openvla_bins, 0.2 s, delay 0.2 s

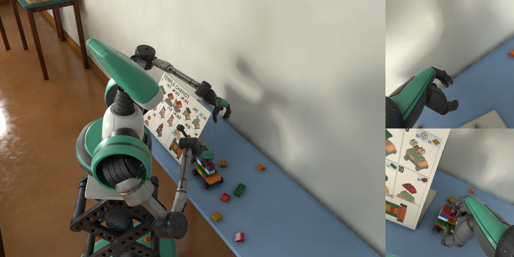R 30 142 1715, -19 62 76, 86 -26 43, 23, tips 16 20 106, 17 73 105, 7 43 74, -10 40 66, -22 40 59. L 136 -49 1871, -3 78 63, -84 33 -44, 42, tips 15 -18 124, 24 -75 125, 6 -75 125, -10 -40 66, -21 -39 59. Base. Camera 1285, 3 -78 -63

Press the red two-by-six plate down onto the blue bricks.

128 120 121 128 128 128 64 128 128 128 128 127 127 128 128 128 128 128 128 128 128 128 128 128 128 128 128 128 111 128 128 128 128 128 128 128 128 128 128 128 128 128 128 128 128 128 128
